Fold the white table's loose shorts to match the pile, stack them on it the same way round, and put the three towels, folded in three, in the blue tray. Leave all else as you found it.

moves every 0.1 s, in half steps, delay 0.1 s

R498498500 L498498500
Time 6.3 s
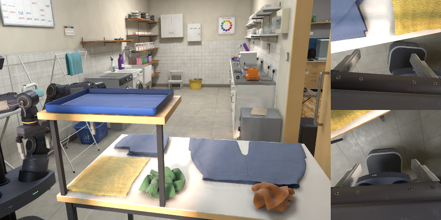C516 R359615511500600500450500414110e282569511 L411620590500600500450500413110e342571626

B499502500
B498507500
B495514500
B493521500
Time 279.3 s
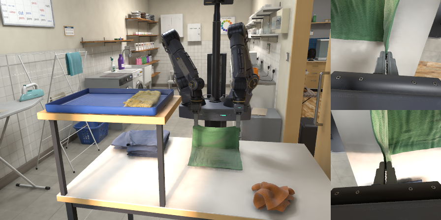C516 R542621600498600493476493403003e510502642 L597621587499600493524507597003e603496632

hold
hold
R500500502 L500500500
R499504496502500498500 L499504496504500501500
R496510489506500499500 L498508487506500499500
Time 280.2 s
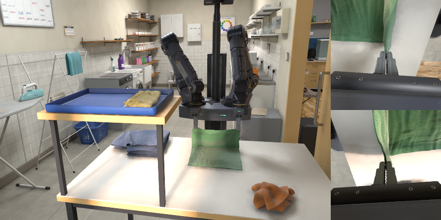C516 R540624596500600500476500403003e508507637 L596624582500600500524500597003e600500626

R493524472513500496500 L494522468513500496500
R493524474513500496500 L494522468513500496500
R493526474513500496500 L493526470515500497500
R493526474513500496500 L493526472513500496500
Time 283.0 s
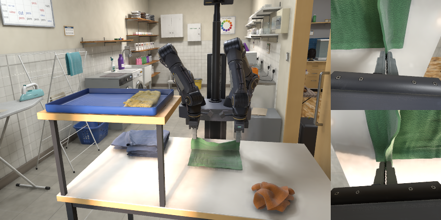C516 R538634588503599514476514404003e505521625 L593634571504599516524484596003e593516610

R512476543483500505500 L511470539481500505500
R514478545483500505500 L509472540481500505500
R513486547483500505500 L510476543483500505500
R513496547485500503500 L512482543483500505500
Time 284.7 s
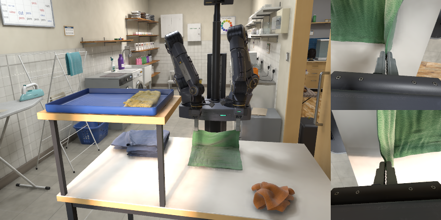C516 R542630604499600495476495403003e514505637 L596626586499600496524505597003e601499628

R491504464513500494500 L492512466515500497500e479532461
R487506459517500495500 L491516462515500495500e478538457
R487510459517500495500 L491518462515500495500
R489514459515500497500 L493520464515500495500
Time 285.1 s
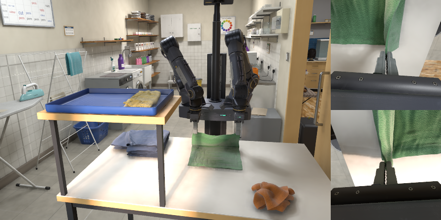C516 R540631596501600506476506403003e508511632 L595629578502600506524494597003e596505620

R491516462513500496500 L494522466515500497500
R491518464513500496500 L494524466515500497500
R490522466515500497500 L492526468515500497500
R490526466515500497500 L492528468515500497500
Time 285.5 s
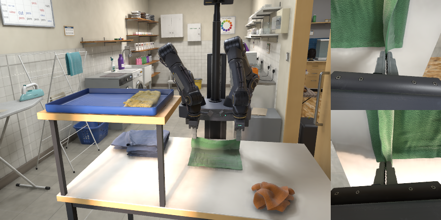C516 R538635587504598517477517404003e505521625 L593634570505598518524482595003e593514611

R490528466515500497500 L493530470513500496500
R492528468515500497500 L495532473513500496500
R491530470513500496500 L494534477515500497500
R493534474513500496500 L494536478513500498500
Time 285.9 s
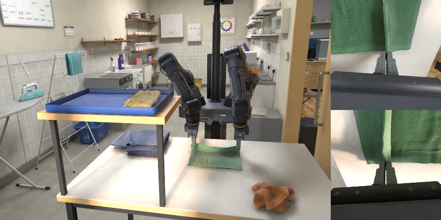C516 R536641580507596528477529407003e505533617 L592641564507596528523471593003e592526602

R494536477511500496500 L495536481511500498500e493562470
R495530483509500498500 L498532487509500498500
R496522489506500499500 L499524494506500499500
R499512496 L498512498
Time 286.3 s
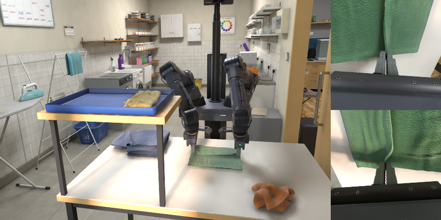C516 R534648575509593535478537410003e506545612 L591648560509593536522463590003e591538596

L500504500
hold
hold
R500498500500500500510 L500496500500500500510
R500496498500500500519 L500496498500500500519
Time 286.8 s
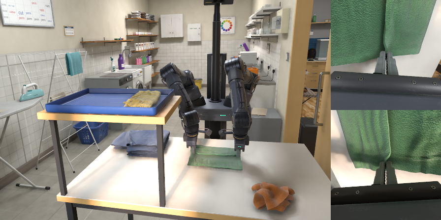C516 R534650574509593536478537410003e507547611 L591650559509593536523463590003e591540595

R501496496 L499496496
R499496496 L499496496
R499496496 L499496496
R499494496 L499494496498500500503
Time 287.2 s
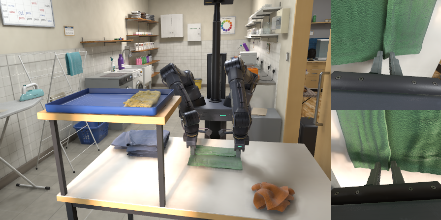C516 R534649573509593536478537410022e507547611 L590649558509593536523463590021e591541594

R498488489491500502500 L498488491491500502500
R498480479483500505503 L493480482483500503500
R496474469478500506500 L489474470479500504500
R492478458478500506500 L487476459478500506500
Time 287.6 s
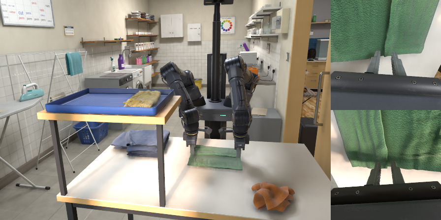C516 R534647570507595531477532408022e507545612 L589647556508595531523469592024e591538596

R490486447483500505500 L485484450483500505500
R490494445487500504500 L481494448487500504500
R490500445489500502500 L482500446489500502500e496532487
R492500446489500502500 L484500446489498502500e496536487
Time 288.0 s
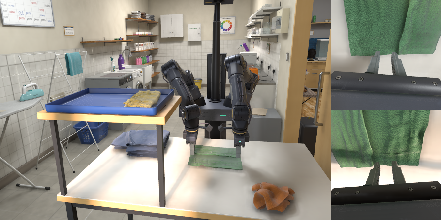C516 R532644559504598518477519405025e509543612 L586644545505598518524481595024e592537596

R492506448491500502500 L483506450491500502500
R491512449493500503500 L483512450493500503500
R492518458496500501500 L487516459
R494518466 L489518470
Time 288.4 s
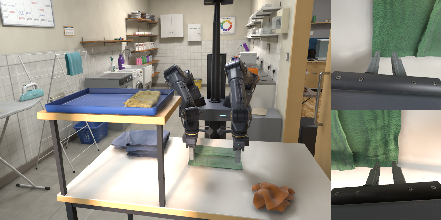C516 R530645548503599513476513404025e513551609 L582645534503599512524487596024e592545593

R497510483 L495510485
L499502496
hold
hold
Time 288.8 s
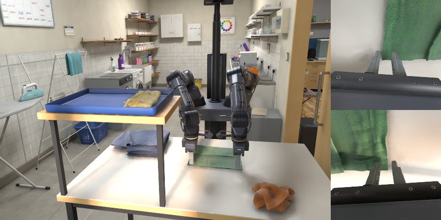C516 R529648543503599512476512404025e515557607 L581648529503599512524487596024e593551590

R499506504 L502506502
R501514506 L502514502
R500518508 L503518505
R499518508 L503516505
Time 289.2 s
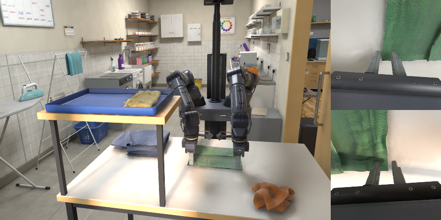C516 R529649543503599512476512404025e515557607 L581649529503599512523488596024e593552590

R499518508 L503518505
R500516508 L503516505
R501508506 L503510505
hold
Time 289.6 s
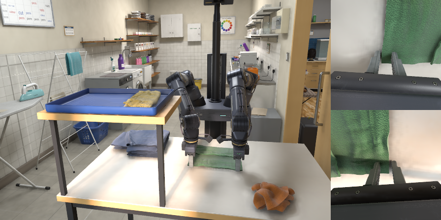C516 R529653544503599512476512404025e515559607 L582653530503599512524488596024e593554589

hold
R499504504502500500497 L500500502500500500497
L500500502500500500497
R499504504500500500497 L500500502500500500497
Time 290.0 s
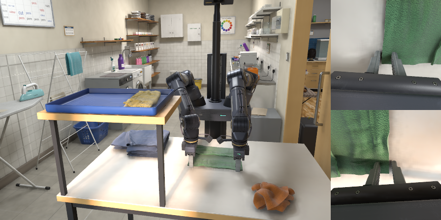C516 R529653544503599512476512404025e515559607 L582654530503599512524488596024e593554589

R499504504500500500497
L502500502500500500497
R501504504502500500497 L502498502500500500497
hold
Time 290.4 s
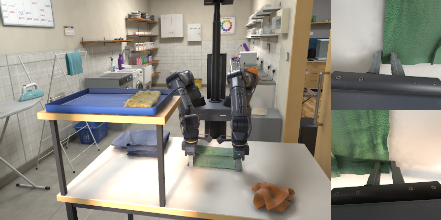C516 R529653544503599511476512404019e515559607 L582654530503599512524488596018e593555589

R501504504500500500497 L500500502
R501504504500500500490
hold
R501504504500500500509
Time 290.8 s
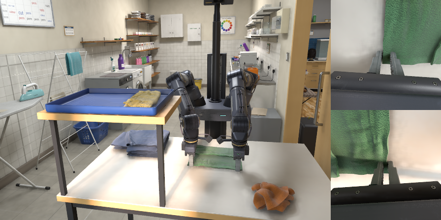C516 R529653544503599512476512404010e515559607 L582654530503599512524487596018e593555589

hold
hold
hold
hold
R501504504
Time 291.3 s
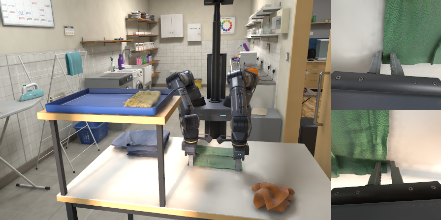C516 R529653544503599511476512404019e515559607 L582654530503599512524487596018e593555589

R501504504500500500497 L502498502498500500497
L502500502498500500497
R501504504500500500497 L500500502500500500497
R501504504500500500496 L500500502500500502497
L500500502500500502497
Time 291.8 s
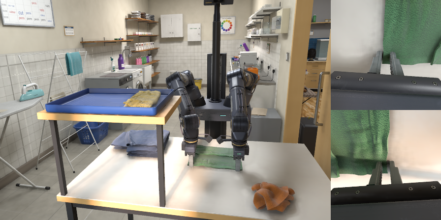C516 R529653545503599511476512404016e515559607 L582654530503599512524488596016e593554589

L500500502500500500500
L502500502500500500497
L502500502500500500500
hold
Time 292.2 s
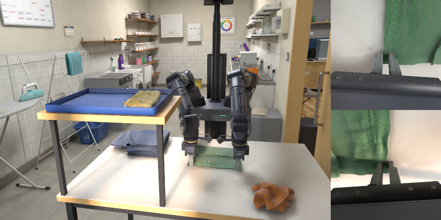C516 R529653545503599511476512404013e515559607 L582653530503599512524488596011e593554589

R500504502500500500497 L502500502500500500497
hold
hold
R500504502500500500497 L500502502500500500497
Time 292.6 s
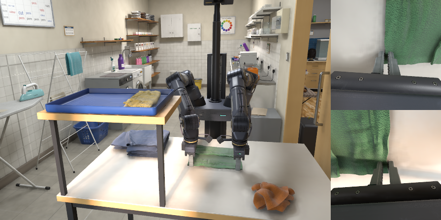C516 R529653545503599512476512404012e515559607 L582653530503599512524488596008e593554589

hold
R502504502500500500497 L502504502500500500503
hold
hold
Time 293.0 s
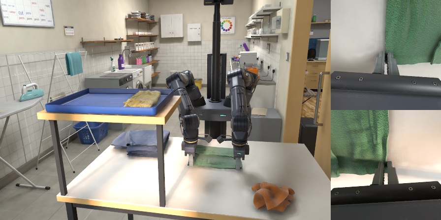C516 R529653544503599512476512404006e515559607 L582653530503599512524488596005e593554589

hold
L500500502500500500497
hold
R501504504500500500505
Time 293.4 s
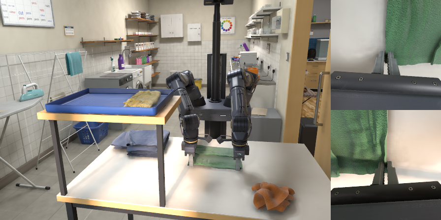C516 R529653544503599512476512404006e515559607 L582653530503599512524488596007e593554589

R500498502 L500498502500500500509
hold
R502500502500500500503
hold
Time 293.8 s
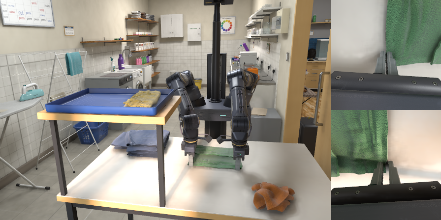C516 R529653544503599512476513404011e515559607 L582653530503599512524488596006e593554589

hold
R502492502498500502503 L502494502498500502506
R502488502494500501519 L502488502496500501520
R501484506491500502500 L501482506493500503500
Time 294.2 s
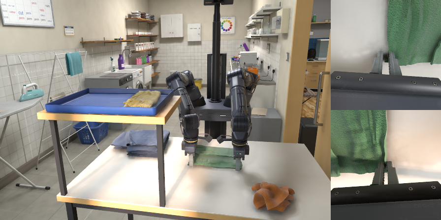C516 R529652544503599511476512404007e515559607 L582653530502599511523489597019e593554589

R500484510491500502500 L502482513491500502500
R504488511494500501500 L503486515491500502500
R504494511496500501500 L505494515494500501500
L504498511
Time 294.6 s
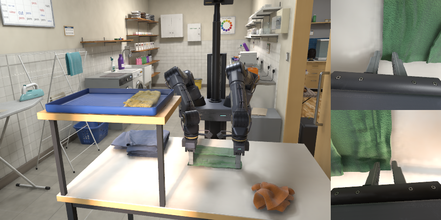C516 R529650546502600506476506403026e513552608 L582650532501600506524494597026e592546592

R501498504498498500500
hold
R500498502500500500500
hold
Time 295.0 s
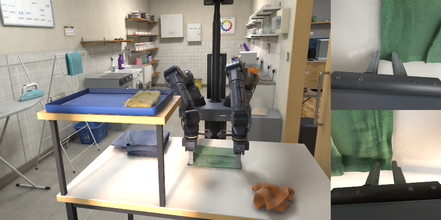C516 R529650546501600505477505403026e512550609 L582650533501600505524495597026e592544593

hold
R502504502 L500504502
R502510502 L500510502
R502512502 L500512502
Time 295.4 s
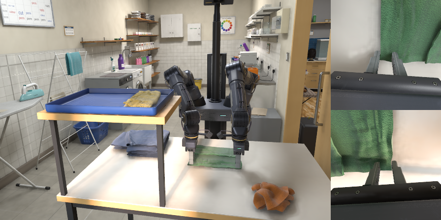C516 R529650546501600505476505403026e512550609 L582651533501600505524495597026e592545593

R502512502500500500503 L500512502500500500503
R502510502 L500512502
R502510500 L500510502
L500506502
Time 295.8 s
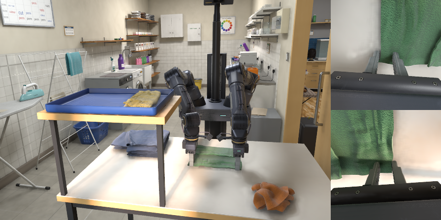C516 R530653546501600505476505403026e513552608 L582653533501600505524495597029e592547592

L502504502500500500497
R502506502500500500497
L500502502500500500509
hold
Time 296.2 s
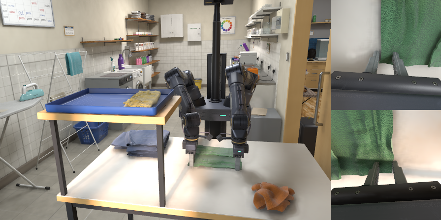C516 R530653546501600505476505403029e513553608 L582654533501600505524495597027e592547592

R502506502500500500496
L502502502
R503504505500500500503
hold
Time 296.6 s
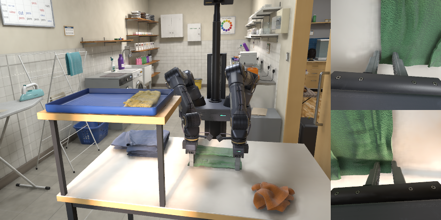C516 R530653546501600505476505403025e513553608 L582654533501600505524495597028e592547592

hold
R501506504500500498495 L501502504500500500495
R501504504500500498495
hold
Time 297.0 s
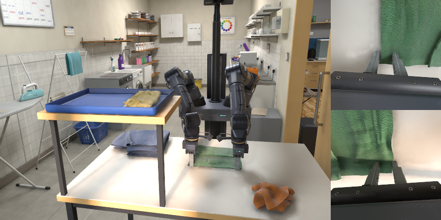C516 R530653546501600504476505403028e513553608 L582654533501600505524495597027e592547592

L502502502500500500495
R501506504502500500495
R501506504502500500495
hold
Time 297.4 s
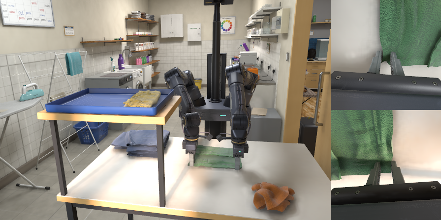C516 R530653546501600505476505403023e513553608 L582654533501600506524494597019e592547592

R501506504500498500500
hold
hold
R501504504500500500495 L500504500498500500495
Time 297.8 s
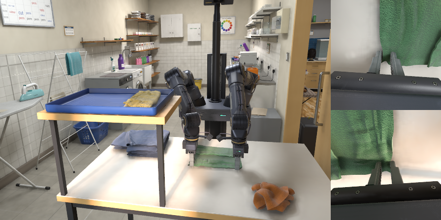C516 R530653546501600504477505403018e513553608 L582654533501600506524494597019e592547592

hold
R501506504500500500496
hold
L502504502500498502495
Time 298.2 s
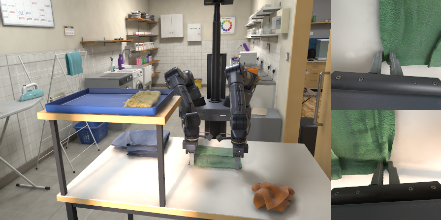C516 R530653546501600504477504403010e513553608 L582654533502600505524495597015e592547592

L502504502
L502504502500500500497
hold
L502504500500500500503
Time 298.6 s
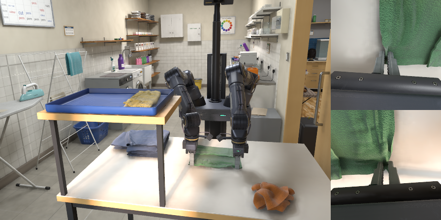C516 R530653546501600504477504403010e513553608 L582653533501600505524495597007e592547592

R501504504502500500497 L502504500500500500497
hold
hold
L502504502500500500497
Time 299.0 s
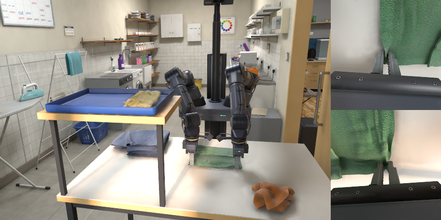C516 R530653546501600505477505403010e513553608 L582653533501600505524494597008e592547592

R500506502500500500497 L502504502498500500497
R500506502
hold
hold
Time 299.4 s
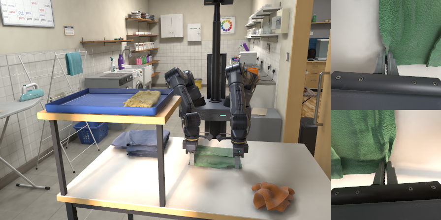C516 R530653546501600505477505403004e513553608 L582653533501600505524495597003e592547592

hold
R499506504500500500505
L502504502500500500505
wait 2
R501498504498502502500 L502496502498498502500
R501490506 L503488505
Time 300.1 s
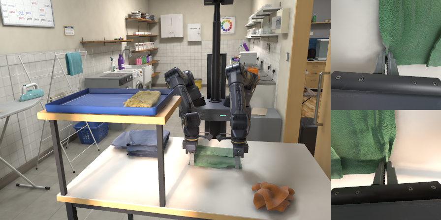C516 R530653546502600505477505403005e513553608 L582653533501600505524495597004e592547592

R502476511494500501500 L502476509494500501500
R502464513491500502500 L502462511491500502500
R503456517489500504500 L503452515489500502500
R505456519489500502500 L505454517489500502500
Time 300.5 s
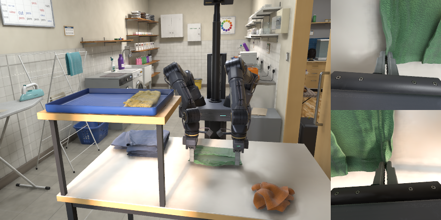C516 R530648548500600500476500403005e512546610 L582648534500600500523500597003e592540594

R506456522489500502500 L506456522489500502500e497450528
R506460523489500502500 L508458524489500504500e498450530
R507462528489500504500 L509460530489500504500e504448531
R508466532489500504500 L508464532489500502500
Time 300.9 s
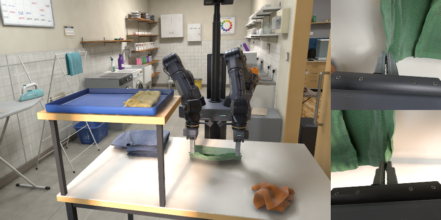C516 R531639552498600492476491403004e511534615 L584639539497600492523509597003e592528601

R510468534489500502500 L509470536489500502500
R509472538489500502500 L511474541489500502500
R511478541489500502500 L510478543489500502500
R512484543491500502500 L510482543489500502500
